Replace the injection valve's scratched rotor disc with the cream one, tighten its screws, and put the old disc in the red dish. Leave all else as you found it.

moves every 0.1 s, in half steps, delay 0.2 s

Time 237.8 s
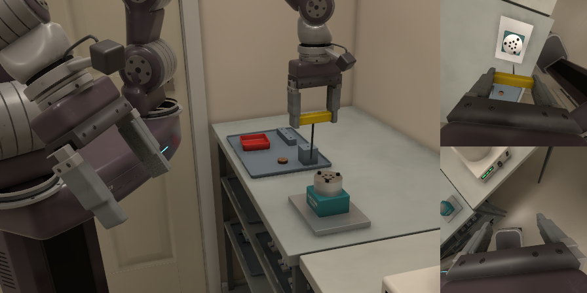C522 R474556359548587490467508406094e411466408 L543576465500600499407499464075e491477477

hold
L510502463502484501500
L521504426502468501500
L526506413500462500500
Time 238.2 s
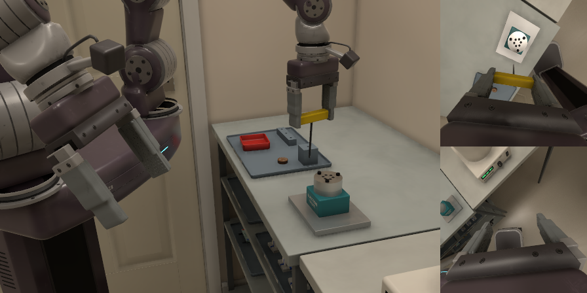C522 R474556359548587490467508406094e411466408 L543576466500600500411500455075e490476478

L524508419498464499500
L513508451498478499500
L503508485
L498506499
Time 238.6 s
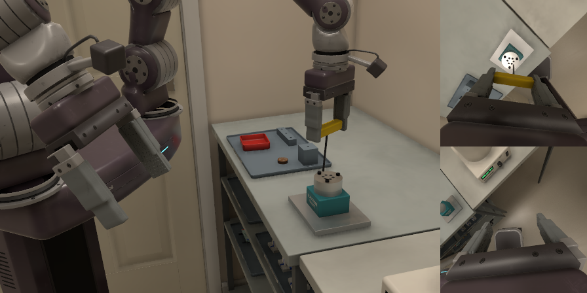C522 R474556359548587490467508406094e411466408 L548578448499600501426500433075e496481469

hold
hold
hold
hold
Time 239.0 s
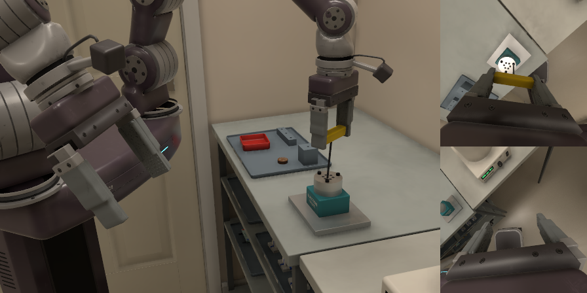C522 R474556359548587490467508406094e411466408 L549579446500600500428500431075e498482468

L499502502
L499504502
L499504502
L497504500
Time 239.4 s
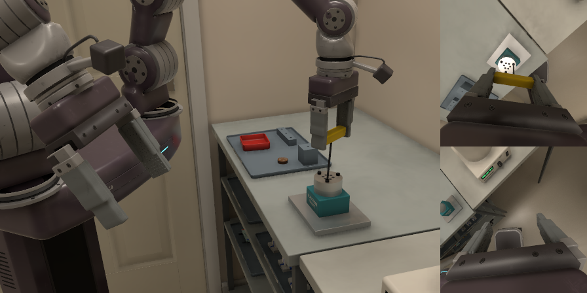C522 R474556359548587490467508406094e411466408 L549580446500600500428500431075e498482468

L497504500
L500502500
hold
hold
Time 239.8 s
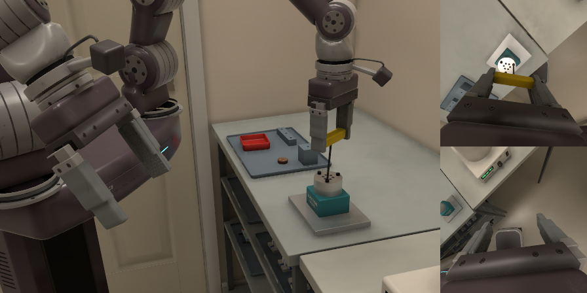C522 R474556359548587490467508406094e411466408 L549581446500600500428500431075e498482468

L497500500498530499500
L497500498498562499500
L497500498500572500500
L496502499499572502500
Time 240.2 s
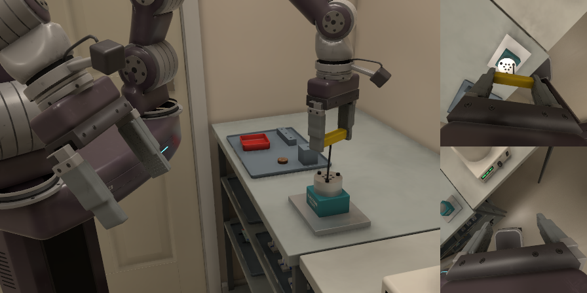C522 R474556359548587490467508406094e411466408 L549581446500600500418500443075e498482468

L497502500497572500500
L496502499497572500500
L496502499500574500500
L496502499500574500500
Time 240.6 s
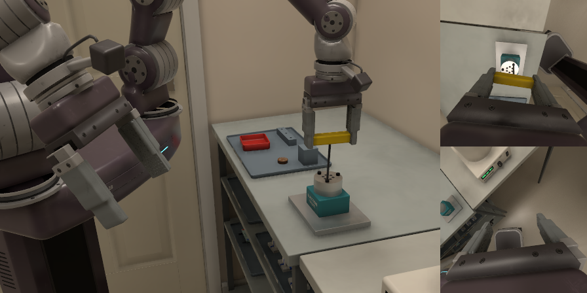C522 R474556359548587490467508406094e411466408 L548581446500600500400500495075e498482468

L496502502499574502500
L496502502499568502500
L497502500500542500500
L497502500500516500500
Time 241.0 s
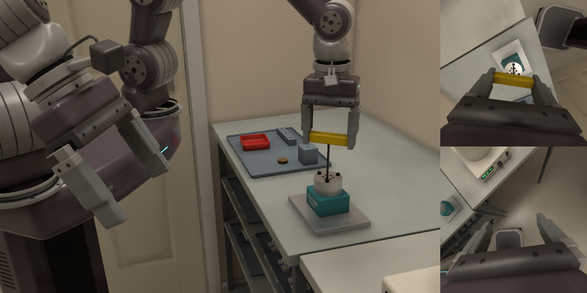C522 R474556359548587490467508406094e411466408 L548581446500600500410500543075e497482468

hold
hold
L497502500500534500500
L494502501500566500500
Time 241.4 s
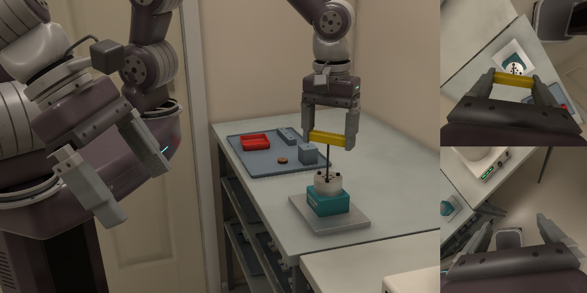C522 R474556359548587490467508406094e411466408 L548581446500600500419500559075e497482468

L496502502500576500500
L496502502499576502500
L495502504500576500500
L495502504500578500500
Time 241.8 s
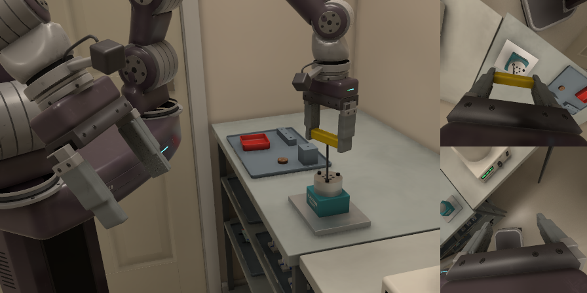C522 R474556359548587490467508406094e411466408 L547581446500600500452500588075e497482468

L495502504500580500500
L496502505500574500500
L496502502500548500500
hold
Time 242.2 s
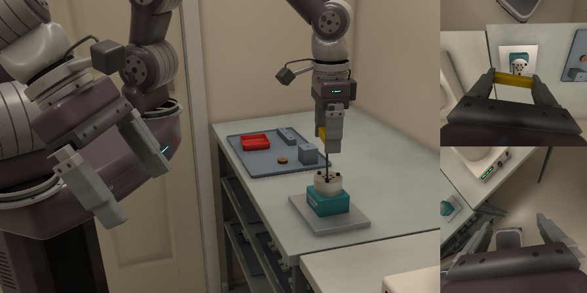C522 R474556359548587490467508406094e411466408 L547581447500600500506500600075e497481468

hold
hold
L497502500501494498500
L497500500501484498500
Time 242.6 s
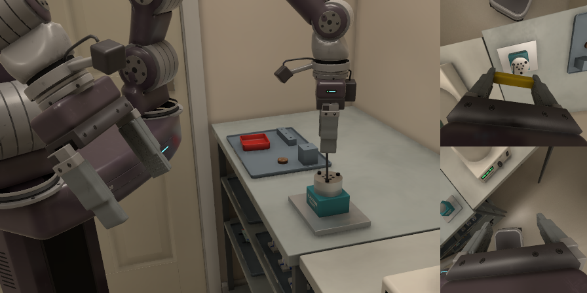C522 R474556359548587490467508406094e411466408 L547581447499600500518500598075e497481468

L497492500500488500500
L498484503500494500500
L495486514500488500500
L491494526500480500500
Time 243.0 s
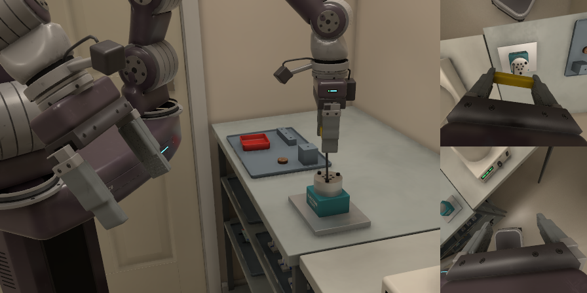C522 R474556359548587490467508406094e411466408 L547580447500600500511500599075e496481468

L491498533500478500500
L492498531500478500500
L494500525500478500500
L496498519500478500500
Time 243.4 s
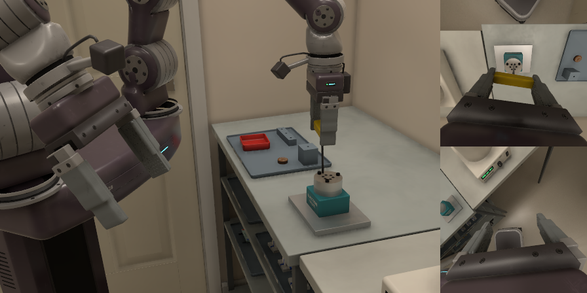C522 R474556359548587490467508406094e411466408 L546579452500600500499500600075e494479471

L497498510502478501500
L498498503502478501500
hold
hold
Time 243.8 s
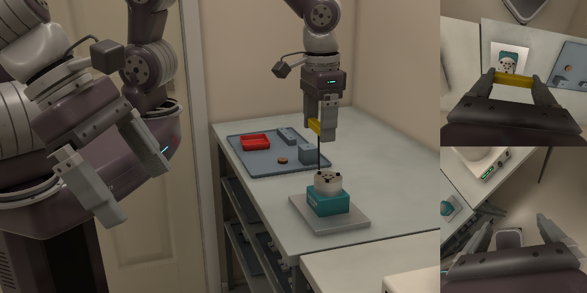C522 R474556359548587490467508406094e411466408 L545579456500600500479500598075e494479473

hold
L498502499
L498504499500498500500
L500506500
L499506502
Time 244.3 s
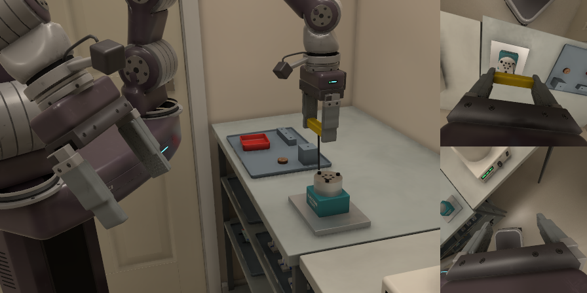C522 R474556359548587490467508406094e411466408 L545579456500600500476500597075e494479473

L499504502
L497504500
hold
hold
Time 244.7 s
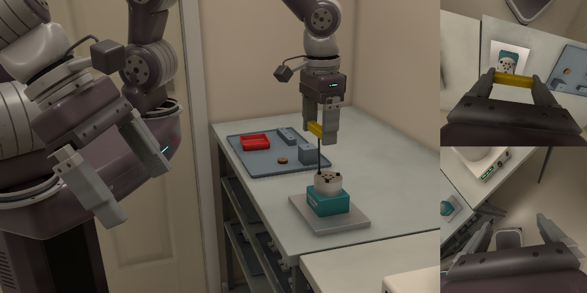C522 R474556359548587490467508406094e411466408 L545581456500600500475500597075e495479473

L497502500500532500500
L498502503499564502500
L498502503497572500500
L498502503499572502500
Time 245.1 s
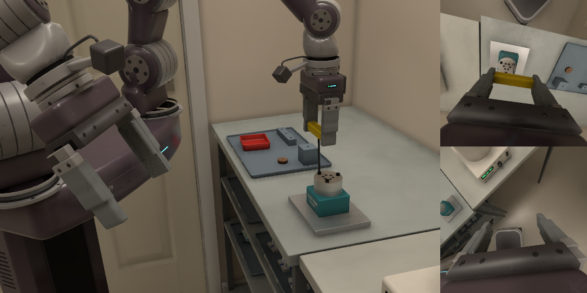C522 R474556359548587490467508406094e411466408 L545581456500600501485499599075e495479473

L499502502500574500500
L498502503500574500500
L500502503499572502500
L500502503499572502500
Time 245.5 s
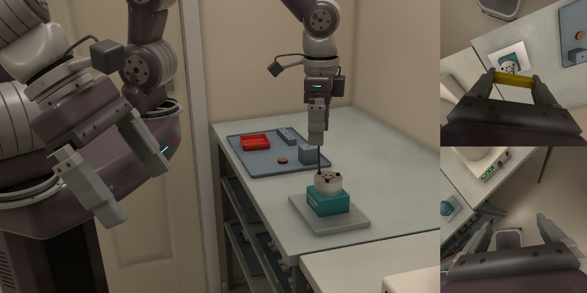C522 R474556359548587490467508406094e411466408 L545581457500600500540500592075e494479473

L500502503500574500500
L500502503500568500500
L499502502500542500500
hold
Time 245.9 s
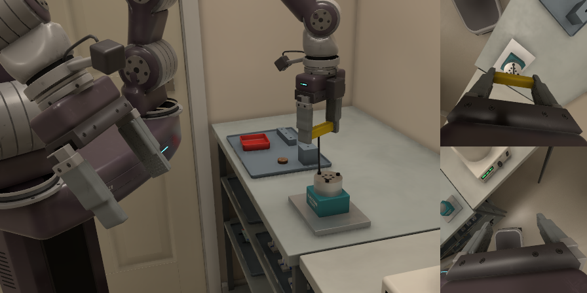C522 R474556359548587490467508406094e411466408 L545581457500600500583500556075e495479473

hold
L500502503499536502500
L502502501499570502500
L502502501500580500500
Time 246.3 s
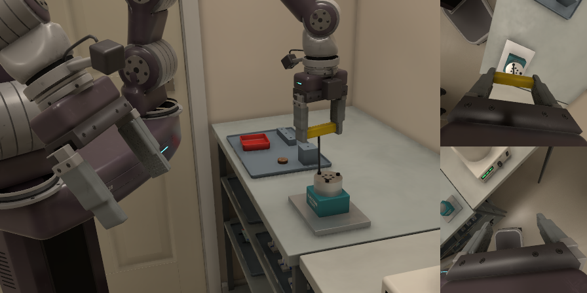C522 R474556359548587490467508406094e411466408 L545581457501600500591499540075e494479473

L502502501500582500500
L502502501500582500500
L502502501498582499500
L503502500497582500500
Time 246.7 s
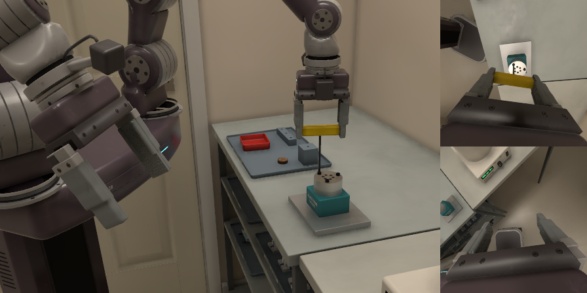C522 R474556359548587490467508406094e411466408 L546581457500600500599500484075e495480473

L503502500500582500500
L501502498500584500500
L501502498500578500500
L500502500500550500500
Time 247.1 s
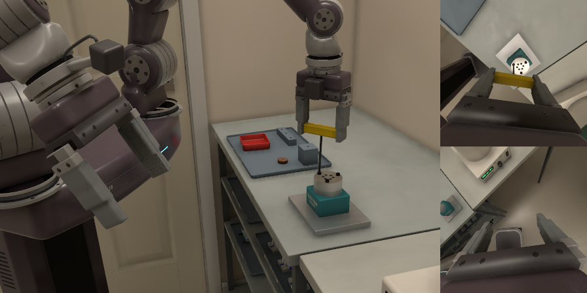C522 R474556359548587490467508406094e411466408 L547581457500600500571500430075e496480473

hold
hold
hold
L500502500499530502500
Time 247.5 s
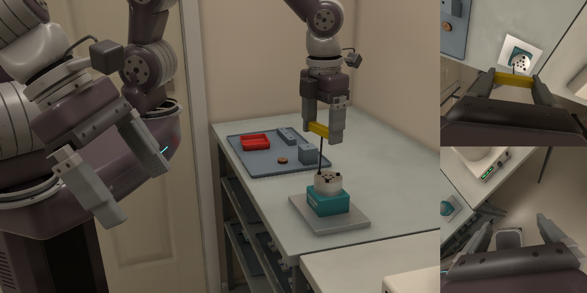C522 R474556359548587490467508406094e411466408 L547581457500600500541500409075e496480473

L501502498499558502500
L501502498497568500500
L501502498497564500500
L500502500498540499500
